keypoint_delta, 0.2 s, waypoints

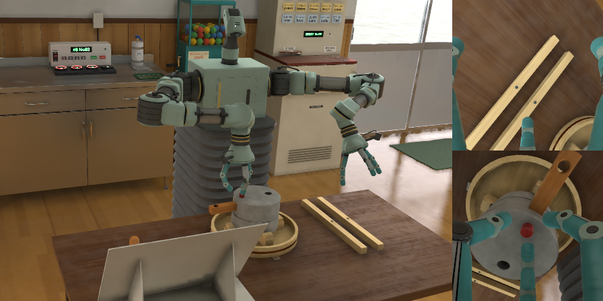R 92 766 1668, 4 99 -11, -38 12 92, 42, tips 0 -29 147, 25 14 147, -25 15 147. L 544 758 1823, 36 82 -45, 7 -50 -86, 142, tips 0 82 146, 71 -41 147, -71 -41 147. Base. Camera 958, 2 36 93, 100 -7 0

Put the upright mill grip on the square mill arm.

R451505482516476454520504458t500498500i502501500m498501500 L500499499499505505499499498t500499500m500502500 B500500500
